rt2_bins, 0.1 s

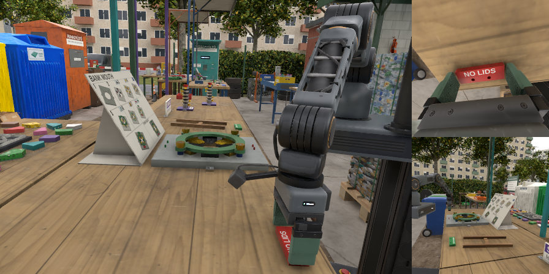R 202 576 24, 0 1 -100, 31 -95 -1, 94. Base. Camera 222 1007 302, 30 -92 -26, -95 -32 3

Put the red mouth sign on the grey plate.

0 128 128 126 128 128 128 1 128 128 128
